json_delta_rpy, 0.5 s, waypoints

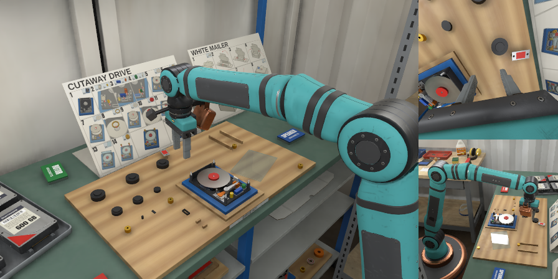R 758 -136 79, -1 0 -100, 93 -37 -1, 52. Base. Camera 170 556 647, 50 -71 -51, -81 -58 1

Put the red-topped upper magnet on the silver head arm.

{"arm": {"position": {"x": 83.0, "y": -23.6, "z": -22.0}, "rotation": {"roll": -0.1, "pitch": -0.3, "yaw": -4.1}}, "base": {"forward": 0.0, "left": -0.1, "turn_left": 0.0}}
